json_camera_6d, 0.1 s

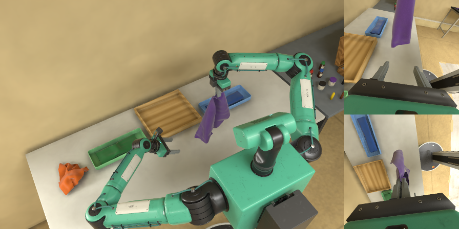R 222 -100 1530, 4 64 77, 46 68 -58, 3. L 9 161 1632, 74 6 67, 47 67 -58, 70. Base. Camera 1566, -2 -64 -77
{"right": {"position": [0.222, -0.100, 1.530], "rotation": [0.888, -0.375, 0.265, 0.458, 0.675, -0.578], "gripper": 0.003}, "left": {"position": [0.009, 0.161, 1.632], "rotation": [0.489, -0.737, -0.466, 0.466, 0.672, -0.575], "gripper": 0.070}, "base": [0.000, 0.000, 0.000]}

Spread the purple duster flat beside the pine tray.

{"right": {"position": [0.222, -0.100, 1.530], "rotation": [0.888, -0.376, 0.266, 0.458, 0.675, -0.578], "gripper": 0.005}, "left": {"position": [0.009, 0.161, 1.632], "rotation": [0.488, -0.738, -0.466, 0.466, 0.672, -0.575], "gripper": 0.070}, "base": [0.000, 0.000, 0.000]}
